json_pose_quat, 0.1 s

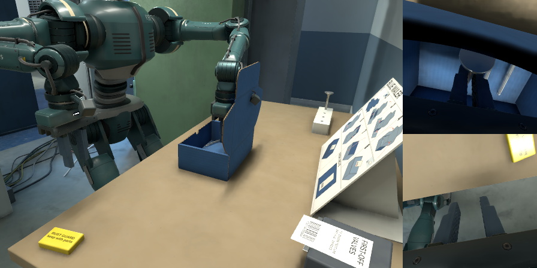R 359 -384 921, 1 1 -100, 21 -98 -1, 30. L 482 33 867, 1 1 -100, 21 -98 0, 8. Base. Camera 903 -646 1210, -56 74 -39, 79 61 2
{"right": {"position": [0.359, -0.384, 0.921], "rotation": [0.003, -0.994, -0.106, -0.007], "gripper": 0.030}, "left": {"position": [0.482, 0.033, 0.867], "rotation": [0.003, -0.994, -0.106, -0.004], "gripper": 0.008}, "base": [0.000, 0.000, 0.000]}

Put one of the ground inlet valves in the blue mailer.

{"right": {"position": [0.359, -0.384, 0.922]}, "left": {"position": [0.486, 0.034, 0.844], "rotation": [0.002, -0.994, -0.106, -0.007], "gripper": 0.000}}
